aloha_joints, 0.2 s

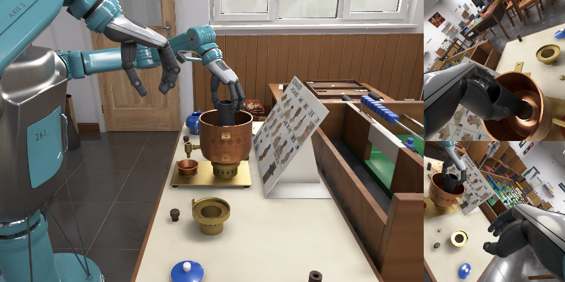R joints 124 59 -65 106 90 -89 30, 538 -259 378, 8 3 -100, 94 33 9, 23, tips 15 28 124, 24 66 125, 6 66 125. L joints 108 23 -74 71 82 -68 7, 683 73 235, 2 -3 -100, -76 65 -3, 51, tips 15 -14 125, 24 -80 125, 6 -81 125. Torso joints 153. Base. Camera 662 -866 529, -2 92 -40, 100 2 -1
[1.894, 0.407, -1.291, 1.235, 1.437, -1.185, 0.118, 0.54, 0.015, -0.014, 0.125, 0.024, -0.080, 0.125, 0.006, -0.081, 0.125, 2.171, 1.030, -1.142, 1.850, 1.572, -1.553, 0.522, 0.24, 0.015, 0.028, 0.124, 0.024, 0.066, 0.125, 0.006, 0.066, 0.125, 0.153, 0.000, 0.000, 0.000]

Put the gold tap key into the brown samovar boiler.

[1.893, 0.407, -1.291, 1.235, 1.437, -1.185, 0.118, 0.63, 0.015, -0.009, 0.125, 0.024, -0.084, 0.125, 0.006, -0.085, 0.125, 2.171, 1.030, -1.142, 1.850, 1.572, -1.553, 0.522, 0.24, 0.015, 0.027, 0.124, 0.024, 0.066, 0.125, 0.006, 0.066, 0.125, 0.153, 0.000, 0.000, 0.000]
